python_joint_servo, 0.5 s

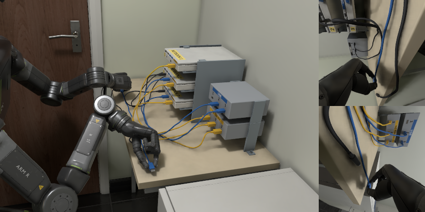R joints 42 12 -38 113 -37 -111 -3, 521 -230 26, 5 -79 -61, 100 0 8, 4, tips 13 32 125, 16 58 126, 6 44 67, -10 41 60, -21 40 54. L joints 40 30 -33 119 -20 -104 1, 527 318 26, 10 78 -61, -99 6 -8, 4, tips 14 -32 125, 16 -58 127, 6 -44 67, -10 -41 59, -21 -40 54. Torso joints 164. Base. Camera 330 -893 576, 27 85 -46, 96 -28 4
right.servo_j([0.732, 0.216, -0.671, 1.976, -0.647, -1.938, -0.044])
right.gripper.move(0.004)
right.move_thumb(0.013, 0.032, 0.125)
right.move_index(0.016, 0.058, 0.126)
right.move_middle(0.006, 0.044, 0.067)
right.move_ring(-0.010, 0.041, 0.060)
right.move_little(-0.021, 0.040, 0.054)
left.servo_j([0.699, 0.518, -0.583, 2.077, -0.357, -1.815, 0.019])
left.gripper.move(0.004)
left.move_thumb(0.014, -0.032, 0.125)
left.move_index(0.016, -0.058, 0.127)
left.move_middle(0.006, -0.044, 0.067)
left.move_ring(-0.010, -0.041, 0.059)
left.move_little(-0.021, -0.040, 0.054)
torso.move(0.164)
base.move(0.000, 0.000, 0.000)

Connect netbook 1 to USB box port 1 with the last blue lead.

right.servo_j([0.746, 0.210, -0.670, 1.996, -0.651, -1.966, -0.068])
right.gripper.move(0.000)
right.move_thumb(0.014, 0.045, 0.122)
right.move_index(0.017, 0.049, 0.123)
right.move_ring(-0.010, 0.042, 0.060)
left.servo_j([0.713, 0.516, -0.579, 2.098, -0.352, -1.843, -0.001])
left.gripper.move(0.000)
left.move_thumb(0.014, -0.044, 0.122)
left.move_index(0.018, -0.047, 0.124)
left.move_middle(0.007, -0.044, 0.067)
left.move_ring(-0.011, -0.041, 0.060)
left.move_little(-0.021, -0.040, 0.055)
